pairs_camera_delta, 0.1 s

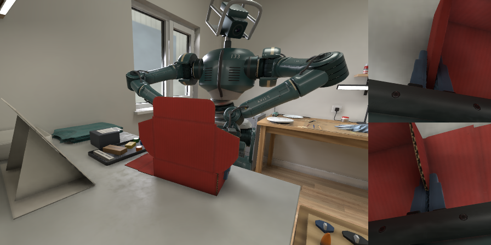R -75 158 671, -19 97 -13, -88 -11 46, 2. L 129 177 571, -24 95 -19, -88 -13 45, 10. Base. Camera 1127, 2 -98 -22

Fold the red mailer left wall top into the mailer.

R: position x=+0 y=+8 z=+2 rotation rx=+0.0 ry=+0.0 rz=-0.3 grip=-2 | L: position x=+1 y=+6 z=+1 rotation rx=+0.4 ry=-0.3 rz=-1.1 grip=-3 | base forward=+0 left=+0 turn_left=+0.0
